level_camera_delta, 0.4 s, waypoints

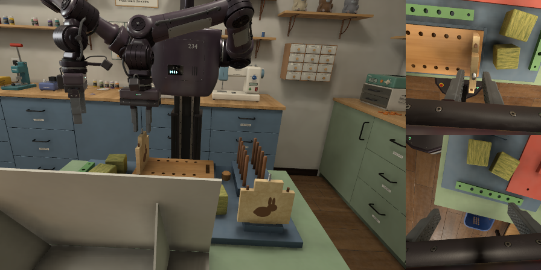R -354 194 694, 0 100 0, 34 0 -94, 110. L -177 234 708, 0 100 0, -100 0 2, 28. Base. Camera 409, 2 33 94, 100 -5 0

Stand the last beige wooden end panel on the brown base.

R500500500500524500500 L531470477500483500506 B500500500
